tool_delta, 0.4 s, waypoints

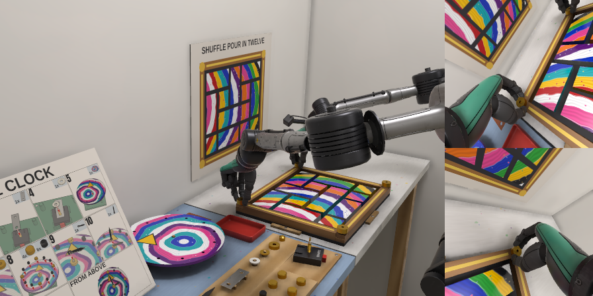R 248 530 1455, -2 100 3, -28 -3 96, 18, tips 15 30 124, 23 62 125, 6 64 126, -10 41 57, -21 40 52. L 59 531 1174, -1 100 1, 38 2 -93, 18, tips 16 -30 123, 24 -64 125, 6 -64 125, -10 -42 56, -22 -41 51. Base. Camera 574, 0 32 95, 100 -1 0

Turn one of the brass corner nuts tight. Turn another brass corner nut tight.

R500500499500497562485t500508498i500497499m500493497r499500500l500501499 L500500499501503564485t500491498i499506499m500505498r500499500l500500500 B500500500
